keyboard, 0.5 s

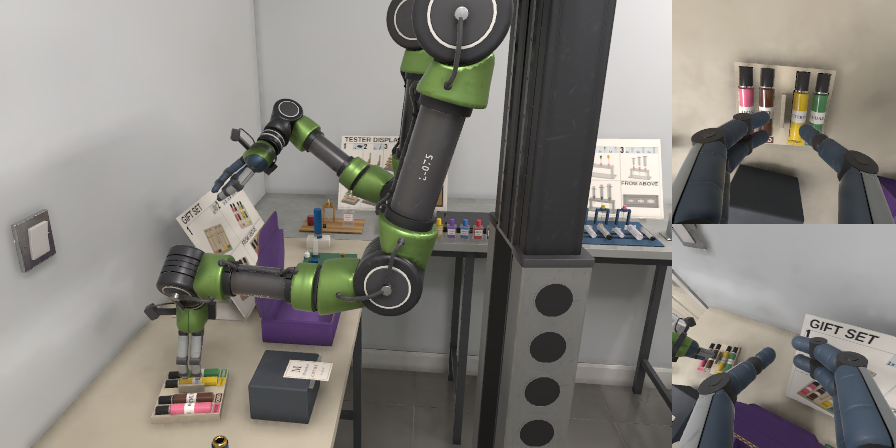R -264 353 1208, -73 64 -24, -31 0 95, 18, tips 0 -18 146, 12 17 147, -12 17 147. L -281 606 907, -9 100 0, -5 0 100, 32, tips 0 25 146, 12 -24 147, -12 -24 147. Base. Camera 1531, -1 34 94, 100 2 0

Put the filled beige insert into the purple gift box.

L> f30 q1 x17 thumb 0 -8 -1 index 0 8 -1 middle 0 8 -1
